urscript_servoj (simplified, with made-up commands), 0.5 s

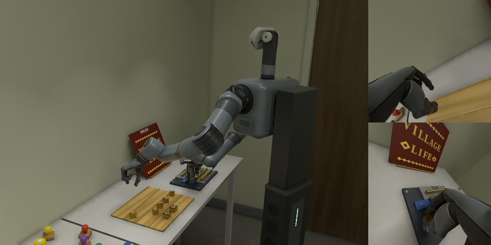R joints 44 -7 -97 74 15 -101 132, 365 162 840, 1 -2 -100, 87 -50 2, 15, tips 17 31 123, 25 62 125, 6 63 125, -13 42 57. L joints -44 63 5 118 14 -45 73, 367 531 933, 3 1 -100, -79 -61 -3, 16, tips 16 -24 123, 25 -68 125, 6 -44 75, -13 -40 66. Torso joints 788. Base. Camera -853 1256 1613, 73 -62 -27, -64 -77 2
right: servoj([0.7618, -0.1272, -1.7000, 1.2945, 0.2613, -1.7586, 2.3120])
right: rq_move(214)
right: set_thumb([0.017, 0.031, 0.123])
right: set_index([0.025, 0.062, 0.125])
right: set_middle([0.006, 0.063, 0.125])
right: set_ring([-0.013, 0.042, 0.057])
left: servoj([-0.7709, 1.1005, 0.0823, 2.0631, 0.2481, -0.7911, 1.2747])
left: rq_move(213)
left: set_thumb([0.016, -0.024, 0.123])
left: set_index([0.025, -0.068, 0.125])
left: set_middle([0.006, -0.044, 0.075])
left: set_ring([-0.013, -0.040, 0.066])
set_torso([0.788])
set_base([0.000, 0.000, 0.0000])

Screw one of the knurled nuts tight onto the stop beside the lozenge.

right: servoj([0.7605, -0.1278, -1.7006, 1.2934, 0.2618, -1.7609, 2.3138])
right: rq_move(207)
right: set_thumb([0.017, 0.030, 0.123])
right: set_index([0.025, 0.064, 0.125])
right: set_middle([0.006, 0.065, 0.125])
left: servoj([-0.7717, 1.1003, 0.0827, 2.0638, 0.2476, -0.7912, 1.2749])
left: rq_move(212)
left: set_index([0.025, -0.069, 0.125])
left: set_middle([0.006, -0.044, 0.074])
set_base([0.000, 0.000, -0.0004])
